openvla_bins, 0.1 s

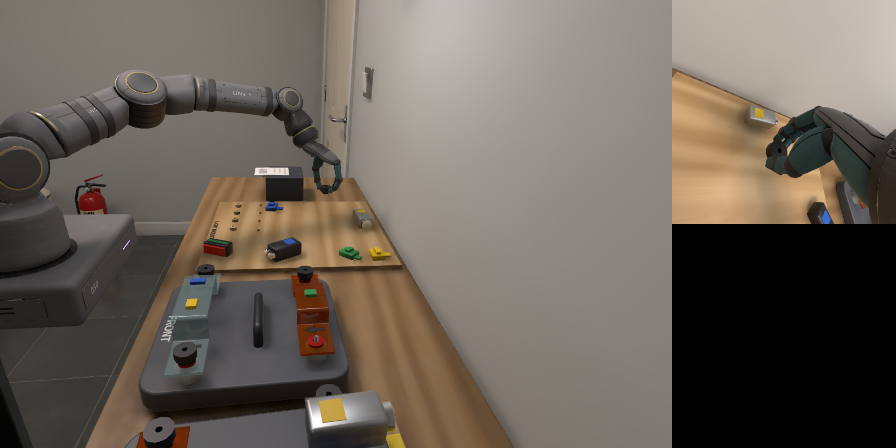R -24 -93 996, -5 91 41, 92 21 -35, 20, tips 13 22 105, 20 54 105, 5 55 105. Base. Camera 424, 5 -91 -40

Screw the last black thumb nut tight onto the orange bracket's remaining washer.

128 128 128 128 128 128 17 128 128 128 128 128 128 128 128 128 128 115 128
